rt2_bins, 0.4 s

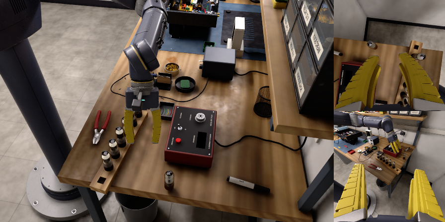R 379 -376 1156, 54 77 -36, 79 -60 -11, 110. L 688 -87 964, 23 -41 -88, -84 -55 3, 51. Camera 1008 -489 1609, -36 60 -72, 86 51 0

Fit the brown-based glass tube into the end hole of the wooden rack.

0 128 128 128 128 128 128 0 195 114 118 130 126 173 140
